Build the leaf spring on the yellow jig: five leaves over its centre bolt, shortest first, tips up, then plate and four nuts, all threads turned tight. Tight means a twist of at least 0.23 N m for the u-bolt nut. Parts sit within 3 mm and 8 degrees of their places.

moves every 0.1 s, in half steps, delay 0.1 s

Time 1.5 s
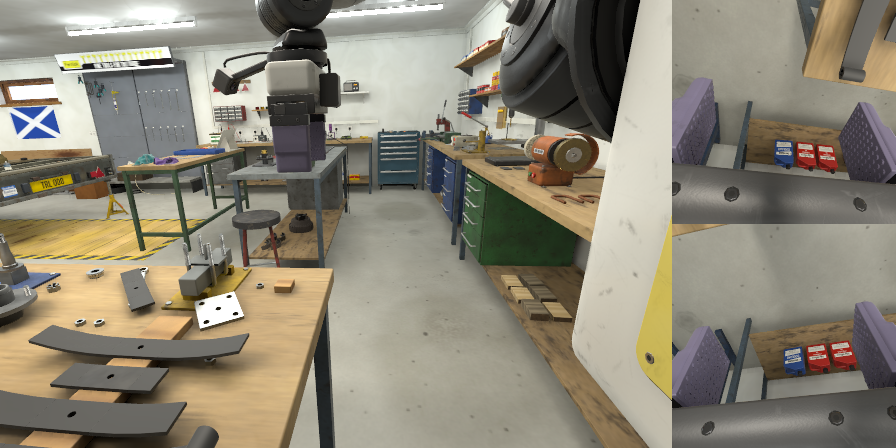C517 R486514355501600500513500599094e559440380 L433521274500600500512500599094e430487193

hold
B500498499
B500494497
B500489494
B500483491
B500476487
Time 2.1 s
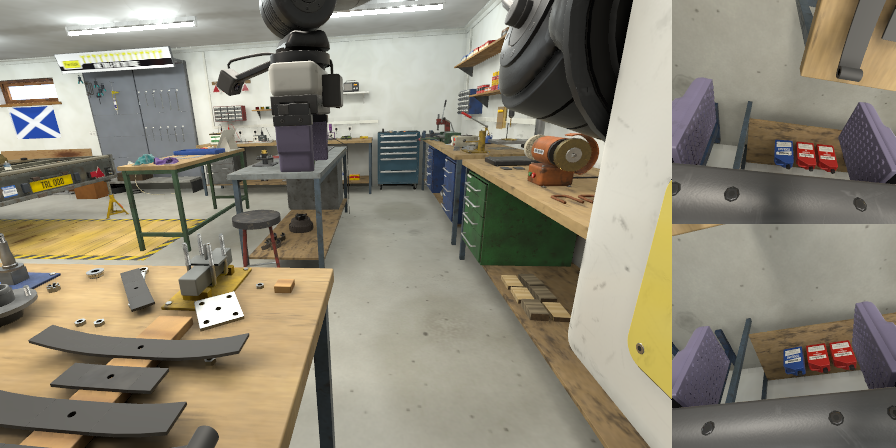C517 R487514358501600500514500599094e560440382 L434521277500600500513500599094e430487196

B501470484
B501464481
B501459478
B502454476
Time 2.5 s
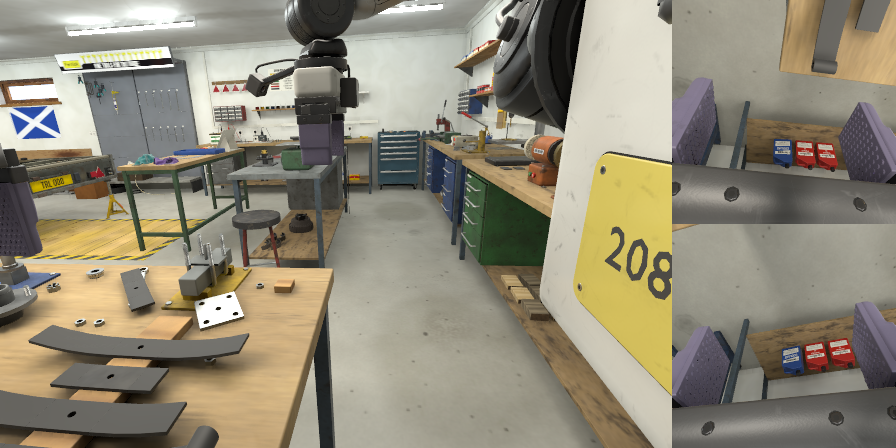C517 R493514371500600500518500598094e567440392 L437521293500600500517500598094e430487213

B504449473
B505444471
B506440469
B508436467
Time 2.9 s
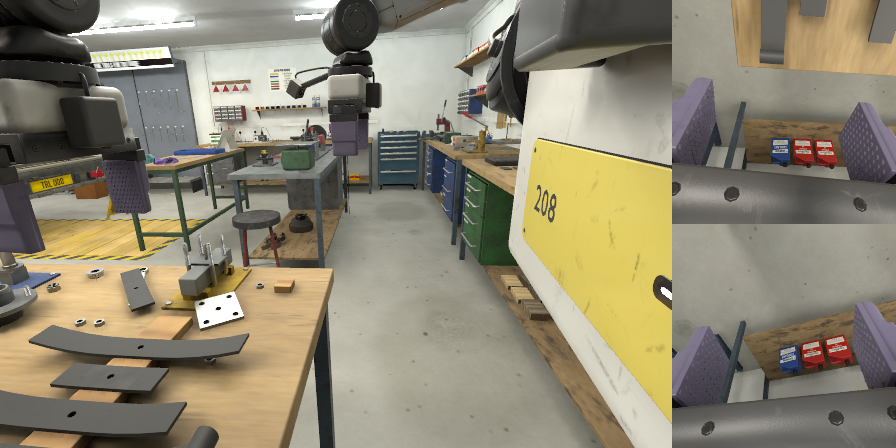C517 R505514395500600500525500597094e580440410 L442521321500600500525500597094e429487242

B510433465
B512430464
B515428463
B517426461
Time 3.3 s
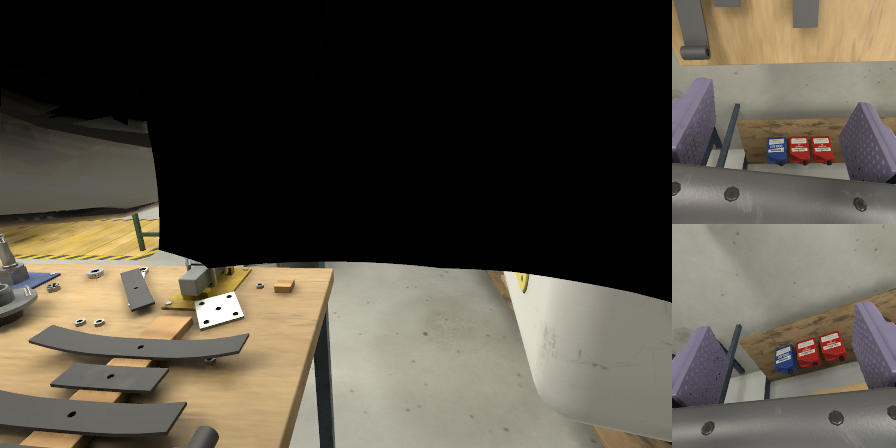C517 R520514426500600500534500594094e596440433 L450521358500600500534500594094e430487280

B519425460
B521425460
B524425461
B526426461
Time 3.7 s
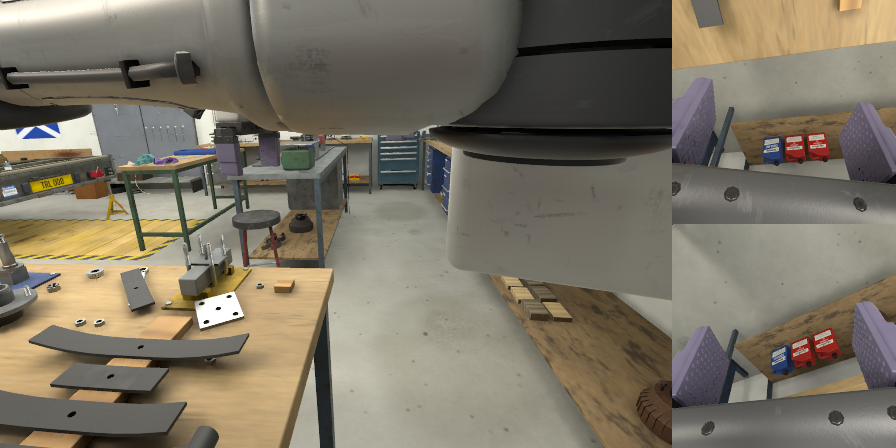C517 R536514455501600500543500590094e614440458 L460521395500600500543500590094e432487325

B528428461
B529430461
B530433463
B531436464
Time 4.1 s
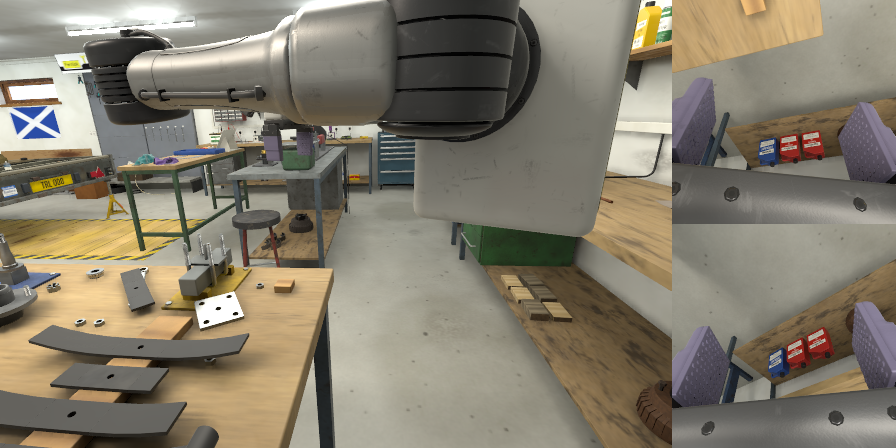C517 R553514488500600500553500585094e631440482 L471521437500600500553500585094e435487370

B531440465
B530443467
B530448469
B530452471
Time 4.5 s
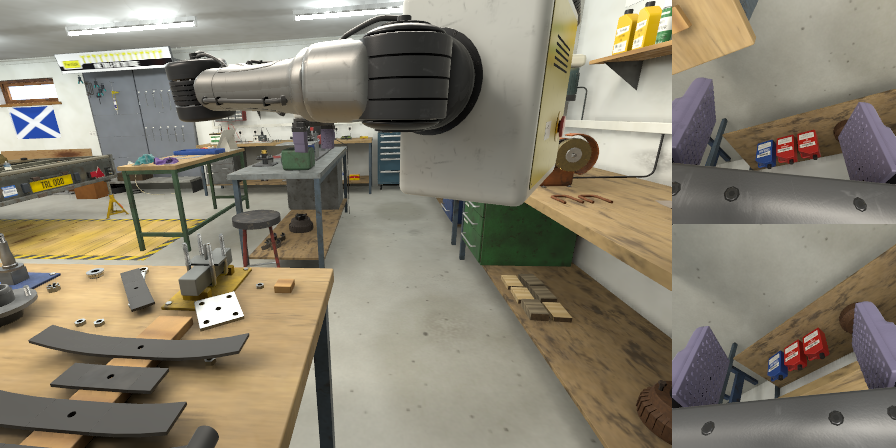C517 R571514520500600500563500578094e646440502 L484521478500600500562500578094e440487410

B528457473
B525462476
B523467479
B520472481
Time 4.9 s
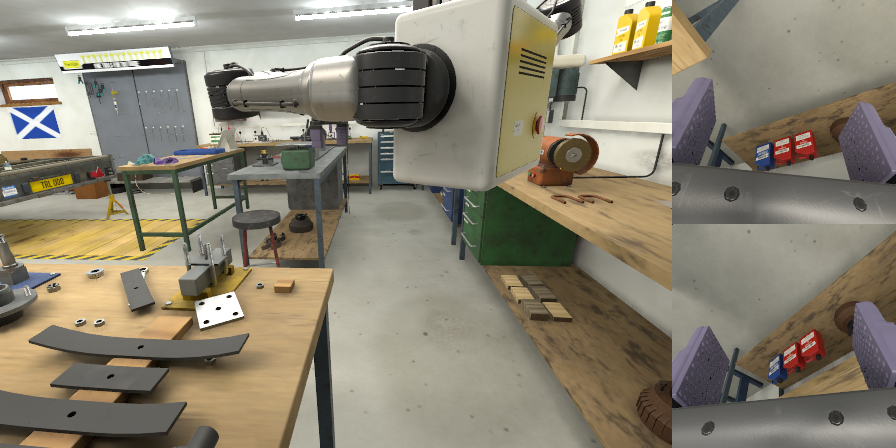C517 R584514540500600500568500573094e657440517 L493521505500600500568500573094e444487441

B518476484
B515481487
B511486491
B507491494
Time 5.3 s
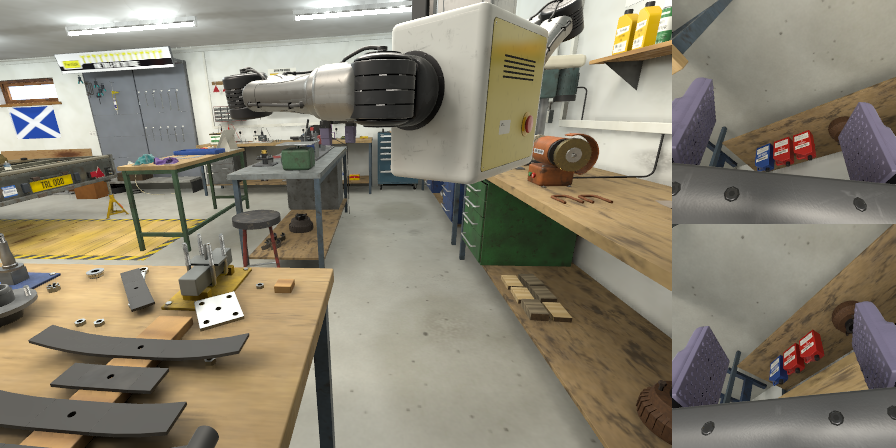C517 R591514551500600500572500570094e663440525 L499521521500600500572500570094e446487459

hold
hold
hold
hold
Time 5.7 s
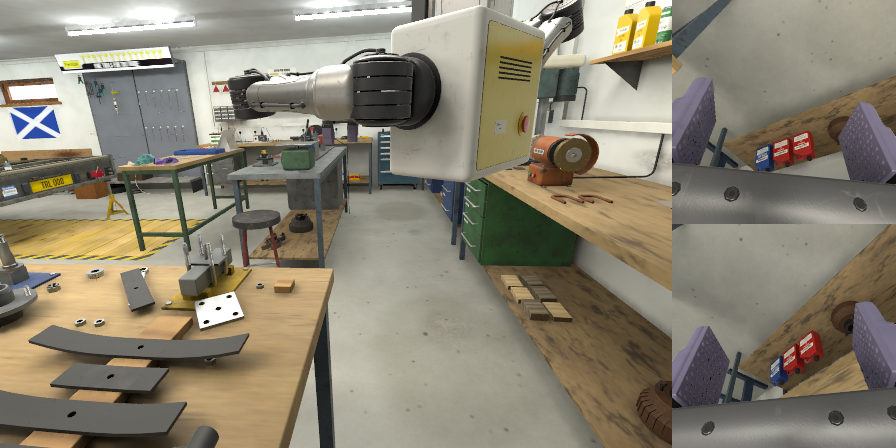C517 R593514554500600500573500569094e664440527 L500521524500600500572500569094e447487464

hold
L496502492500502500460
L489508480500502500460
L475520459500506500460
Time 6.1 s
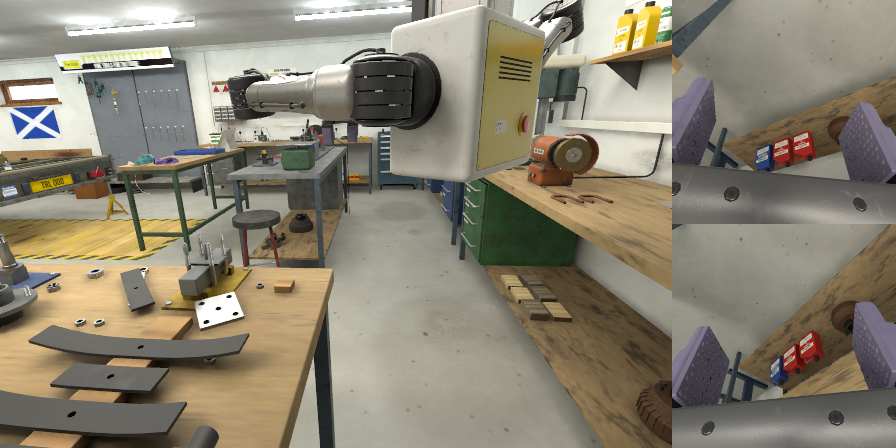C517 R593514554501600500573500569094e664440527 L500521524500600500573500569094e447487463

L466534439500508500500
L458546423500510500500
L454550417498510500460
L452552415498512500460
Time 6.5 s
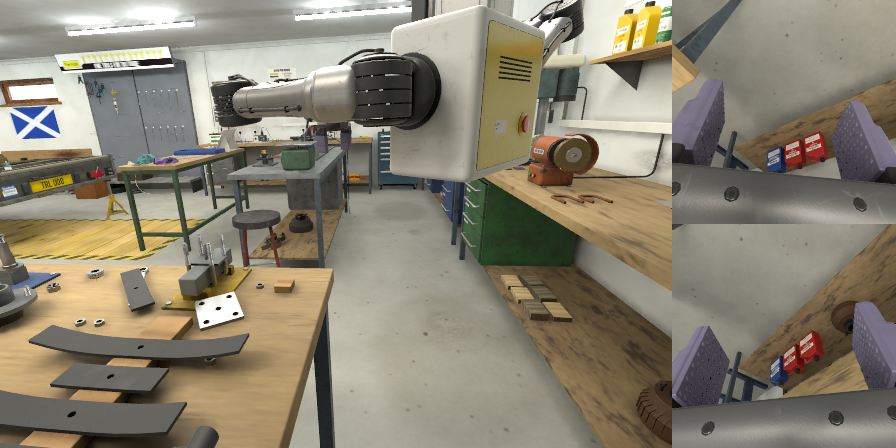C517 R593514554500600500573500569094e664440527 L494527512500600500576500565077e439491453

L452552415500512500460
L452554415500512500500
L452552415500512500500
L452554415498512500500e467522399
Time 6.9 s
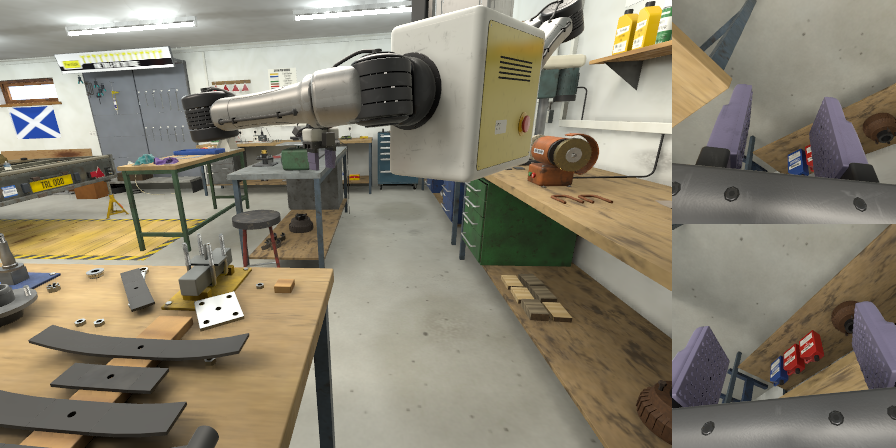C517 R593514554500600500573500569094e664440527 L484538495500600501581500558041e429499435

L454552415498510500500e473520397
L454552417500510500500e479518393
L454554417500512500500
L452554417500512500500
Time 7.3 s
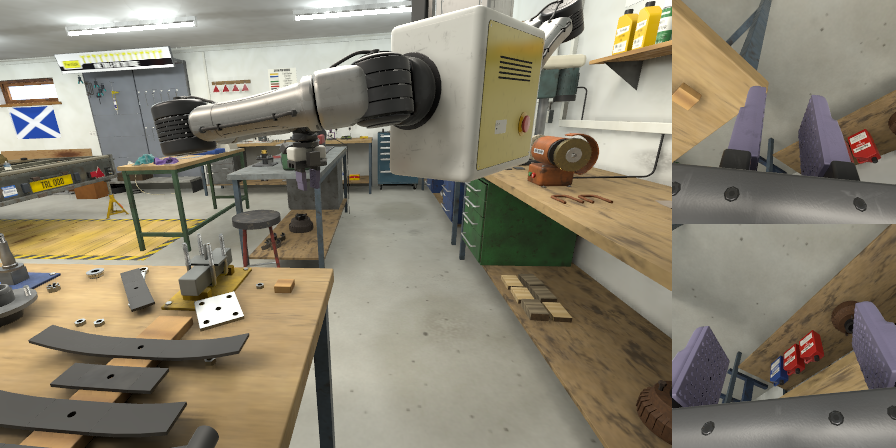C517 R592514554500600500573500569094e664440527 L476547480500600500585500553028e423503414

L452554417498512500500
L452552417498510500500
L454554415500510500500
L454554417500512502500
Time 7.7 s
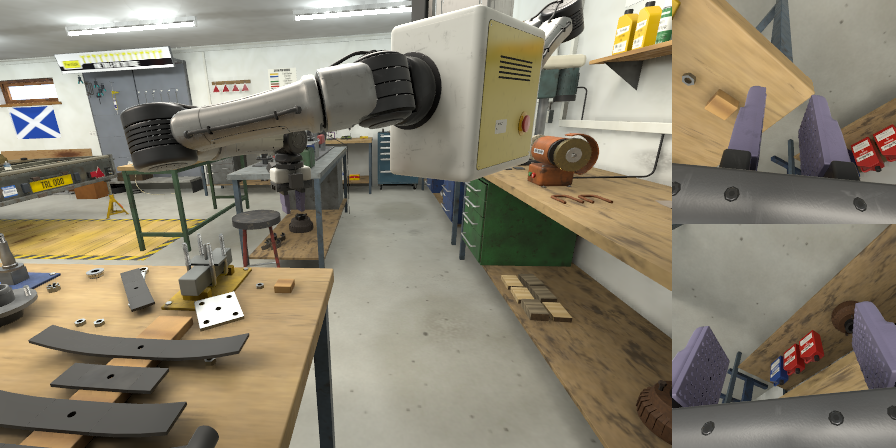C517 R593514554500600500573500569094e664440527 L466560460500600500590500544028e423506391

L454556417500512502500
L454554421500510500500
L456554421500510500500
L460554427500510500500
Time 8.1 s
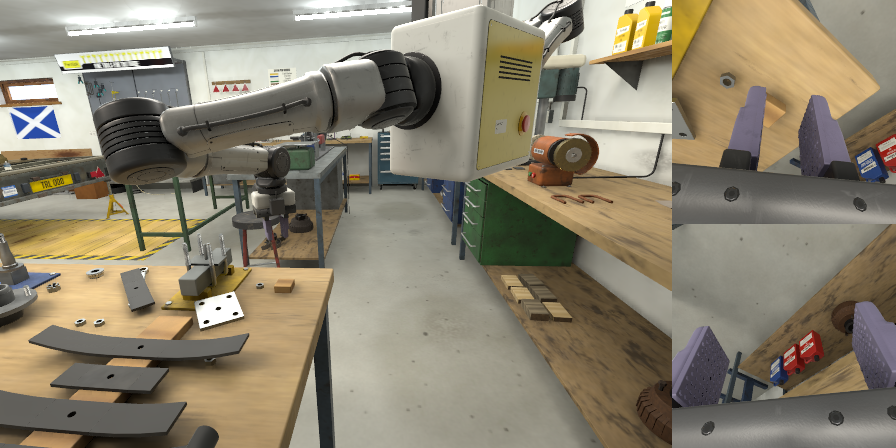C517 R593514554500600500573500569094e664440527 L456571443500600500593500537028e428506369

L464552433500510500500
L473540453
L485526474
L492516490500502500500
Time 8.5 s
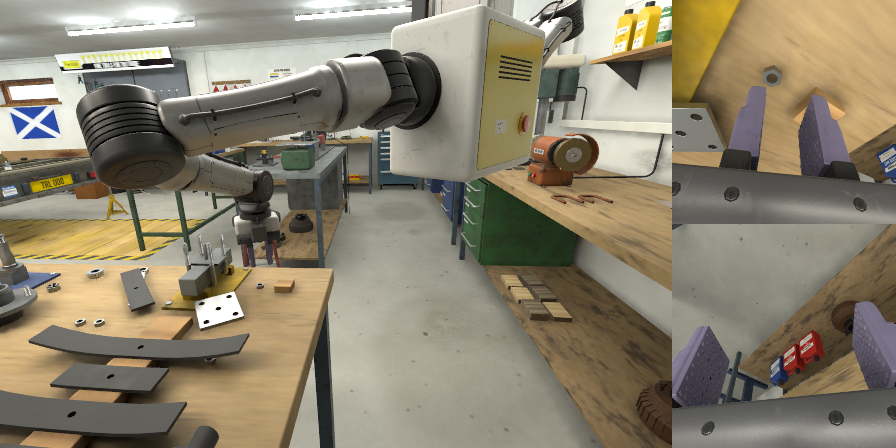C517 R593514554500600500573500569094e664440527 L449581430500600500595500531028e433504355

hold
L500502500
hold
hold
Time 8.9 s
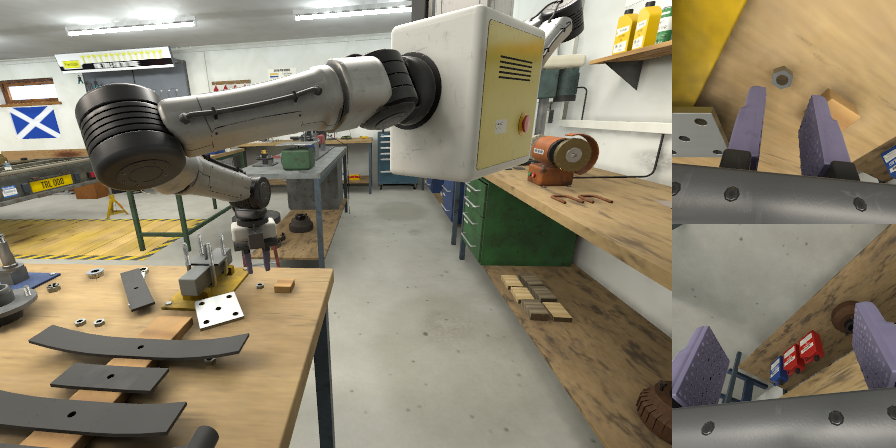C517 R593514554500600500573500569094e664440527 L448584428500600500595500530028e434504355

L500512500
L498528500500498502500
L498546500e494514518
L498554500
L498542502
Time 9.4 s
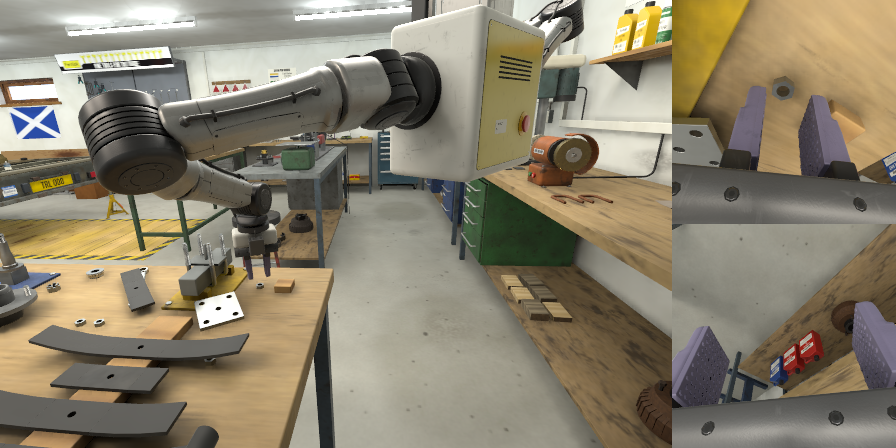C517 R593514554501600500573500569094e664440527 L448589428500600500595500531028e433506356

L500526500
L500510500
hold
L500500500
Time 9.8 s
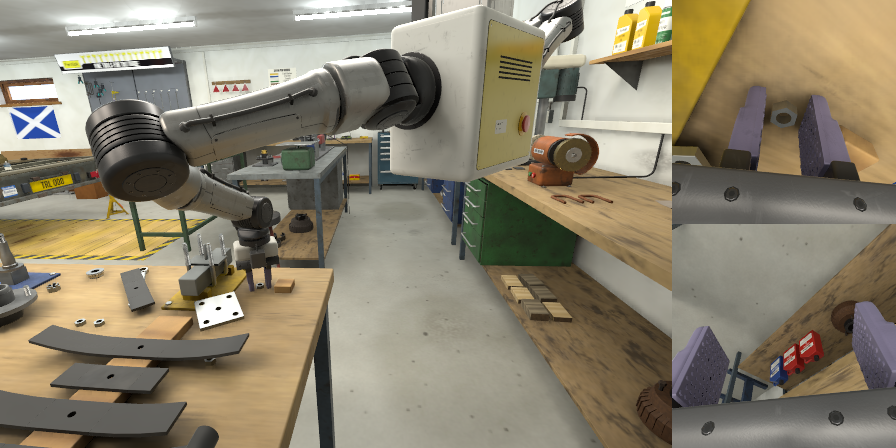C517 R593514554501600500573500569094e664440527 L448595428499600500595500531028e433509359

L500500500500500500472
hold
hold
hold
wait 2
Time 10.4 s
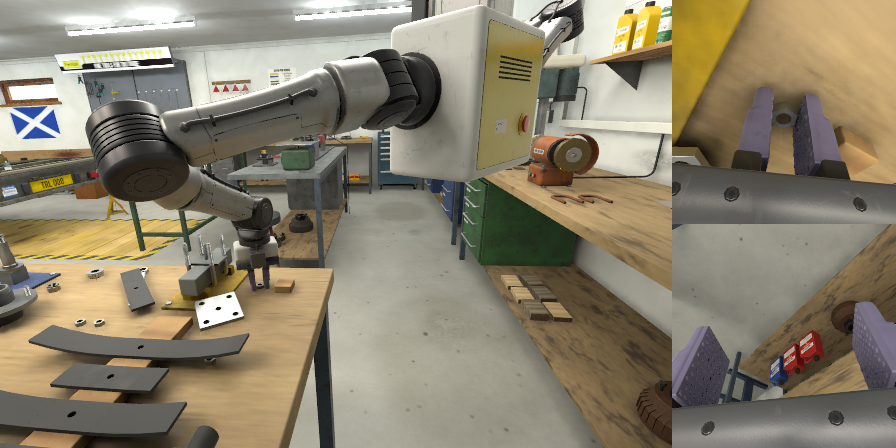C517 R593514554500600500573500569094e664440527 L448595428499600500595500531017e433509359

hold
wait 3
L500488500
L502474504500504500500
L502466518500514500500
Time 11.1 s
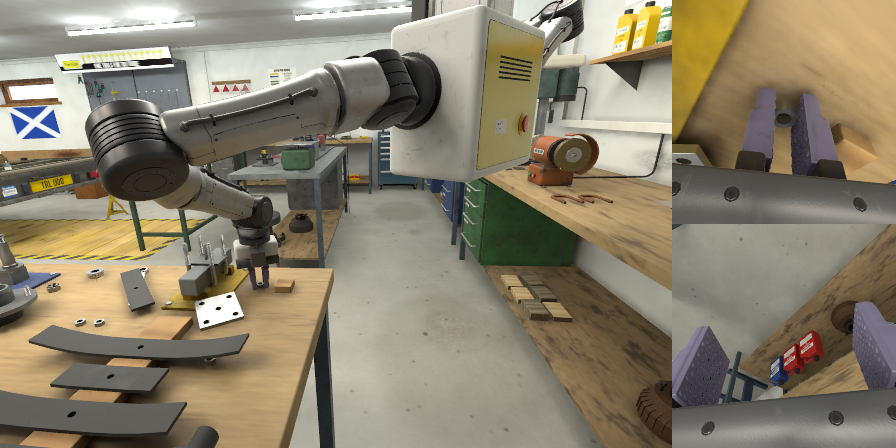C517 R593514554501600500573500569094e664440527 L448594428500600500595500531016e433508359

L499470536500530500500
L500480560500548500500
L500492574500558500500
L500506570500556500500e478516573
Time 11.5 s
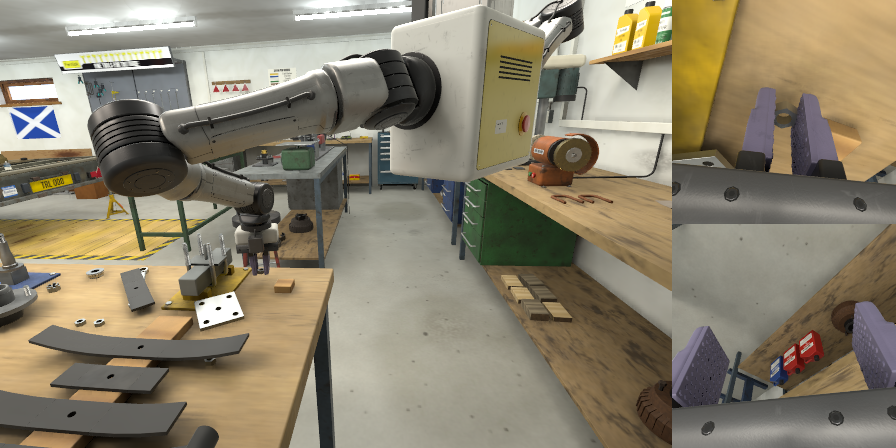C517 R592514554501600500573500569094e664440527 L448588437500600500600500506016e431508363

L501514556500544500500
L501524530500526500500
L500530512500512500500
L500528502
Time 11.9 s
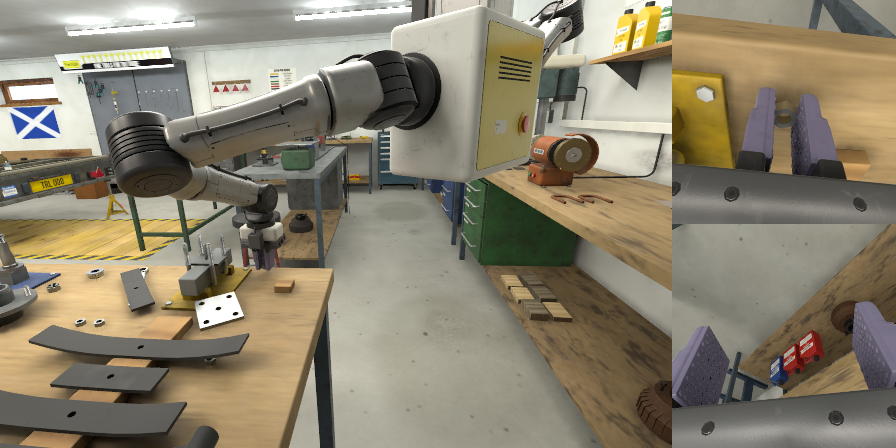C517 R592514554501600500573500569094e664440527 L448592447500600500598500479016e427511375

L500518500500500500510
L500508500
L500504500
hold
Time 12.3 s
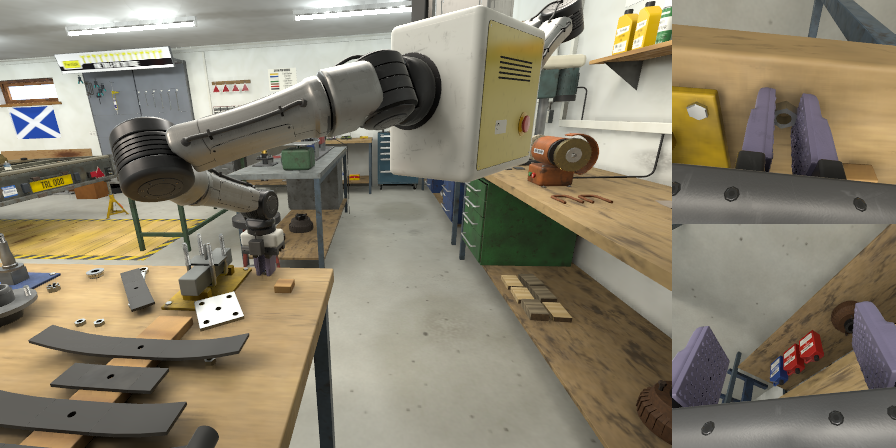C517 R593514554501600500573500569094e664440527 L448595447500600500598500479016e427513376

hold
hold
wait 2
L500484500500500500530
L500464498
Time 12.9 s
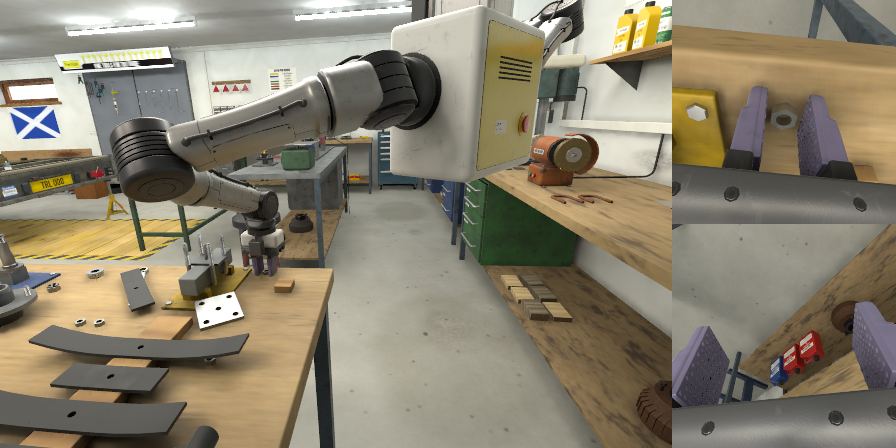C517 R593514554500600500573500569094e664440527 L448595447500600500598500479026e427513376

L498432498
L496410494500502500500
L490396482500510500500
L485398464500516500500
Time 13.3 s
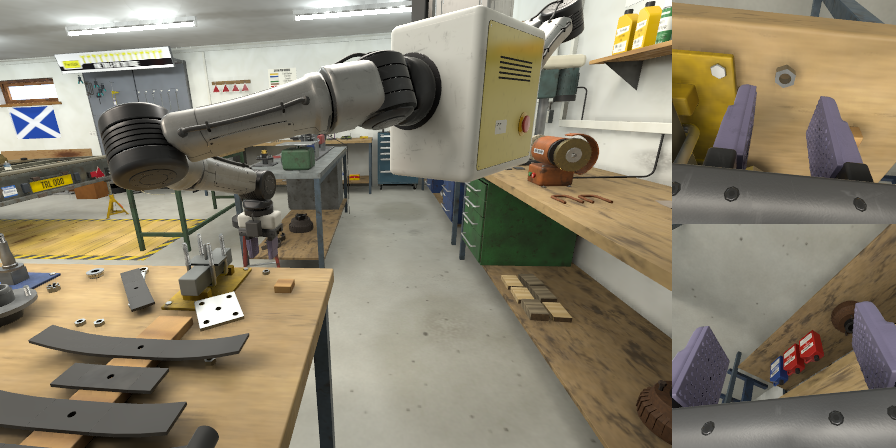C517 R593514554500600500573500569094e664440527 L448580446500600500597500478045e427508373

L477410443500524500500
L470424425498532500500
L462444411498540500500
L459462403500544500500
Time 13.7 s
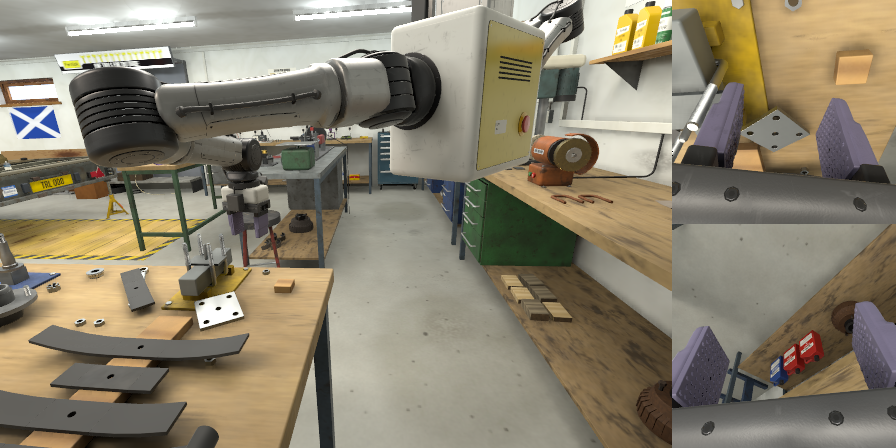C517 R593514554500600500573500569094e664440527 L443563434499600500591501460056e432499357

L457480397500546500500
L457492395500546500500
L455502395498548500500
L457508395498548500500e570482428
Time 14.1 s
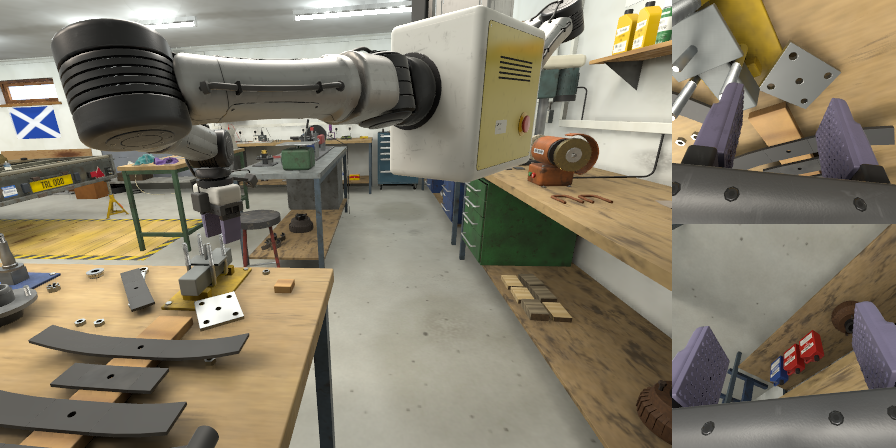C517 R593514554500600500573500569094e664440527 L434559413500600501574501433056e445492337

L457514395500548500500e568490438
L457518395500546500500
L455520397500546500500
L455524397498548500500
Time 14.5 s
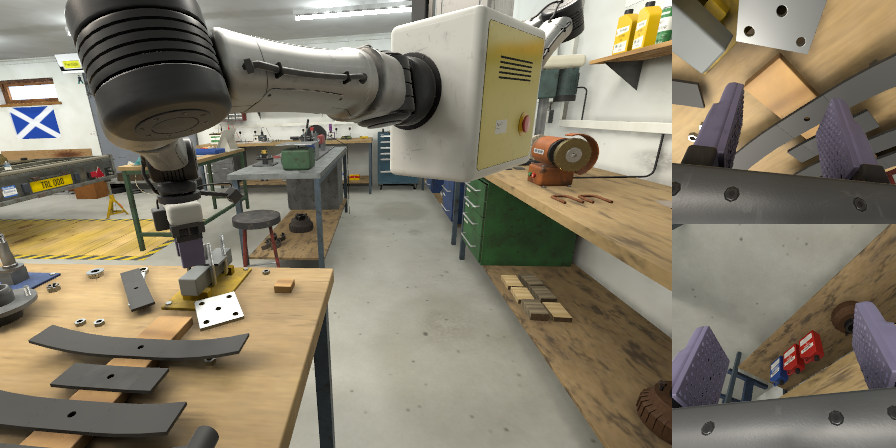C517 R593514554500600500573500569094e664440527 L425562391500600500548500412056e460489324

L457524397500548502500
L459526397500546502500e535490479
L459528399500544502500e524498487
L458532405500544500500e516500490
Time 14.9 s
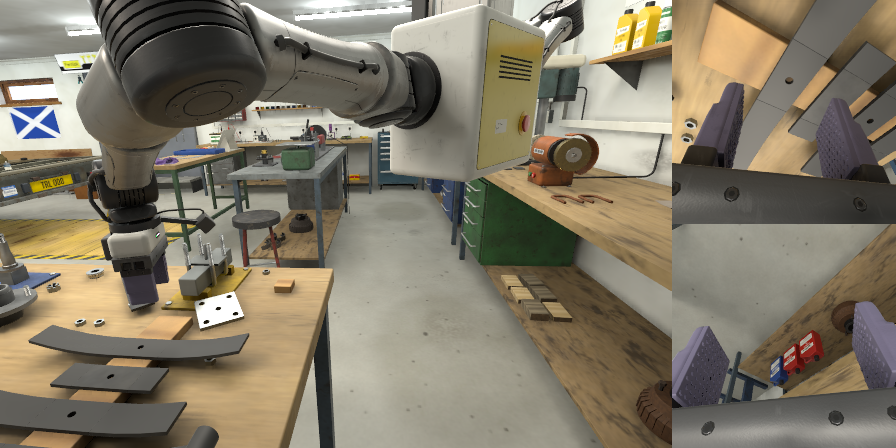C517 R593514554500600500573500569094e664440527 L417567370500600500517500402056e468486318

L462538413498542500500e506506496
L468542425498536500500
L479542451500524502500
L489534476
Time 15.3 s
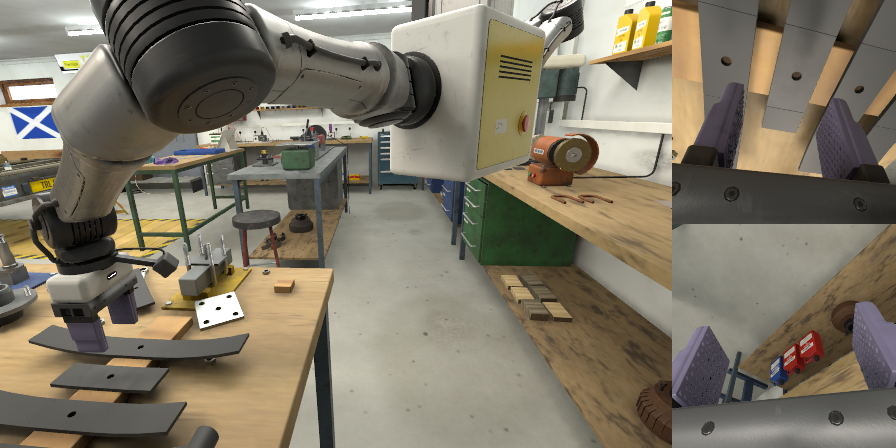C517 R593514554500600500573500569094e664440527 L410575353500600500490500400056e470486317

L496520494500504500500
L500510498
hold
hold
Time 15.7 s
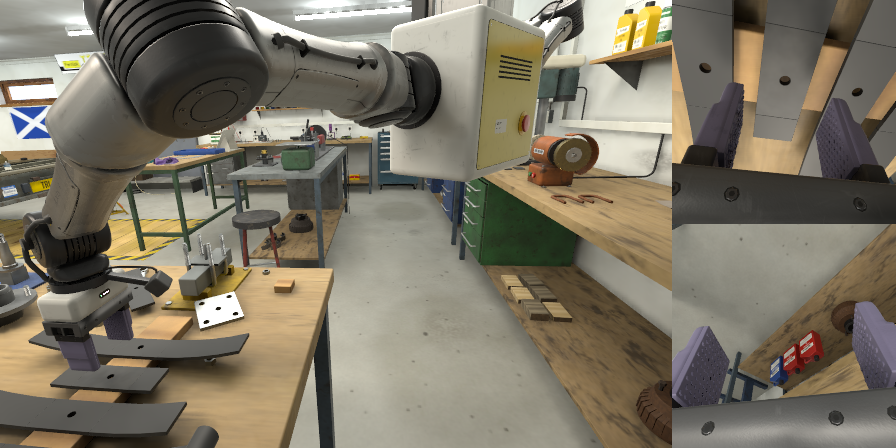C517 R593514554500600500573500569094e664440527 L409579351500600500487500401056e468487318

hold
L498512502
L498528500
L498546500
L498552500
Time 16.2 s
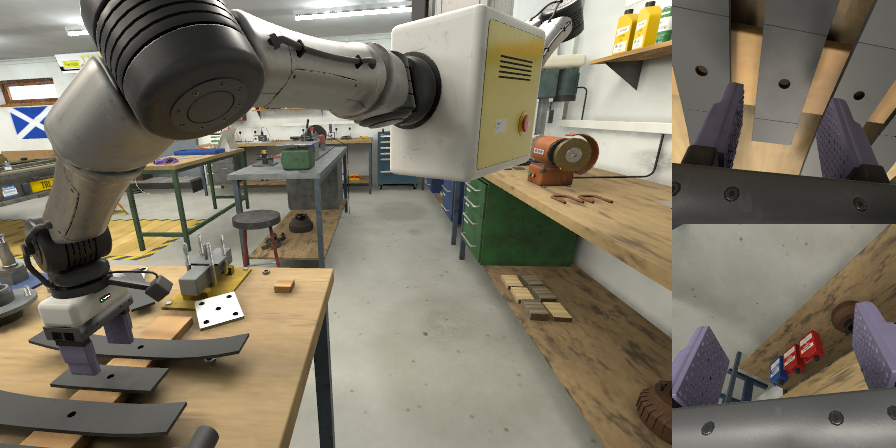C517 R593514554501600500573500569094e664440527 L408582351500600500487500401056e467488319

L498542500
L500526500
hold
hold
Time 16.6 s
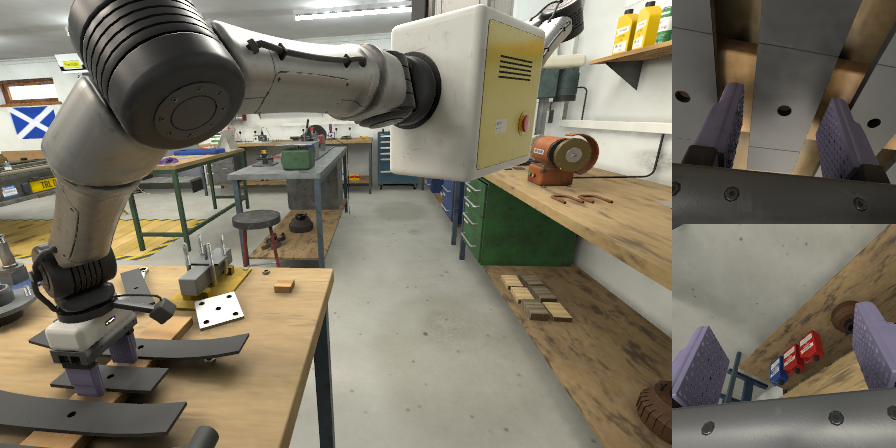C517 R593514554501600500573500569094e664440527 L408590351500600500487500401056e462489322

L500500500
L500500500500500502460
L500500500500500500460
L500500500500500500460
hold
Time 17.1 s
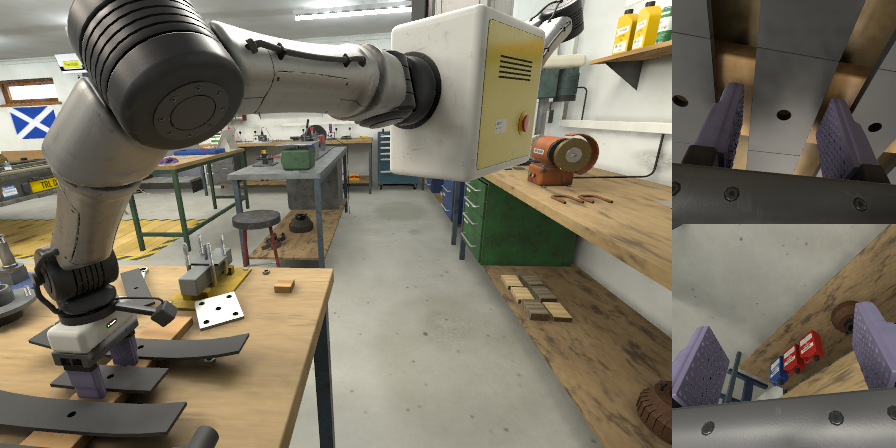C517 R593514554501600500573500569094e664440527 L408590351500600500487500401056e462489322

L500500502500500500460
L500500500500500500460
L500500500500500500490
L500500500500500500490
L500500500500500500490
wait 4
L500486500
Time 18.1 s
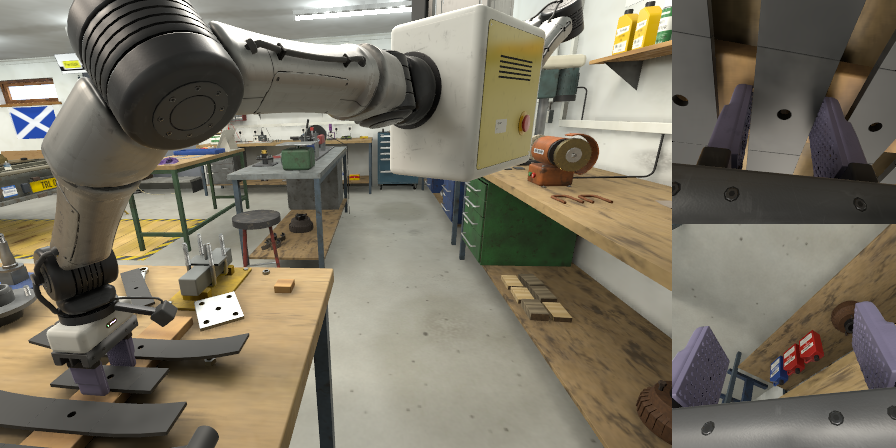C517 R593514554500600500573500569094e664440527 L408590351500600500487500401045e462489322

L500470504
L503448524
L505434550e520496487
L510432574
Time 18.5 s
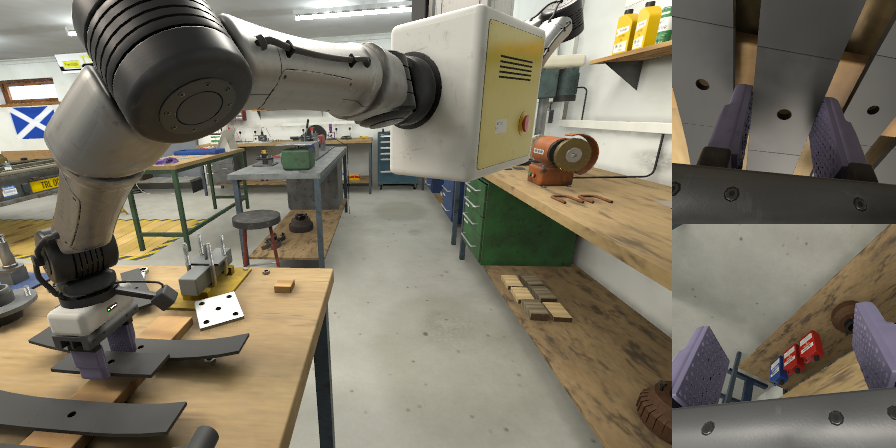C517 R593514554501600500573500569094e664440527 L409583354500600500487500401045e464488321

L512440588
L513448596
L511454600
L513456602
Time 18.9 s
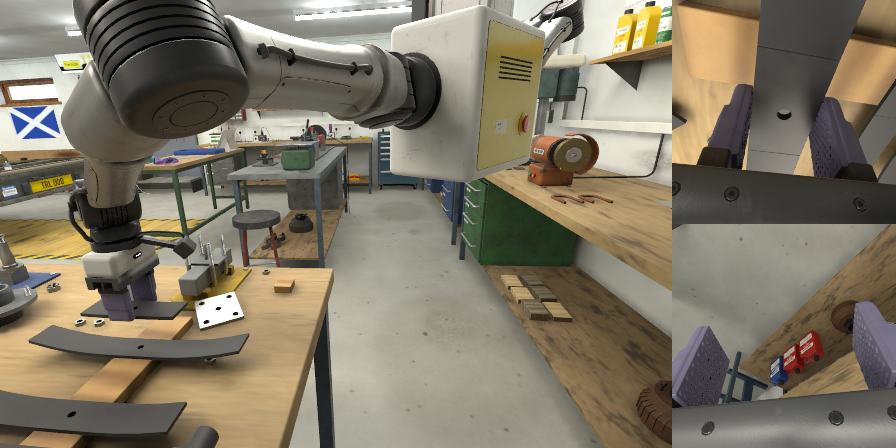C517 R593514554501600500573500569094e664440527 L411572372500600500487500401045e464488321

L513460602
L513462602
L513462604
L513464604
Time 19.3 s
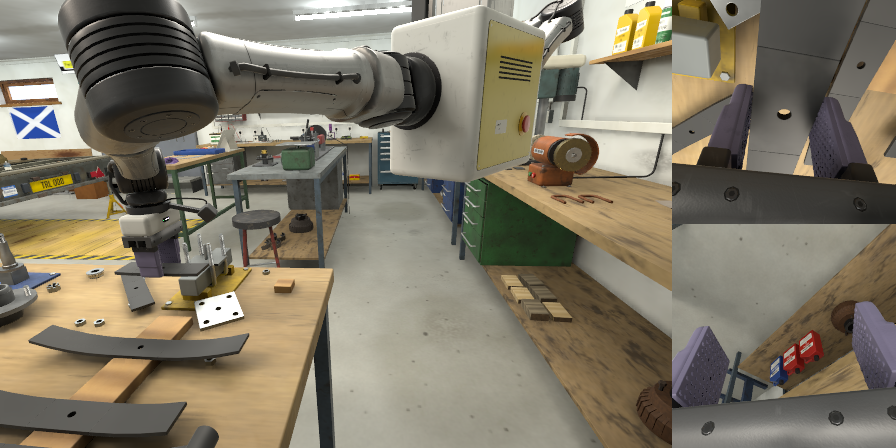C517 R593514554501600500573500569094e664440527 L414564393500600500487500401045e456489327

L513466604
L513472604
L515476604
L513490596
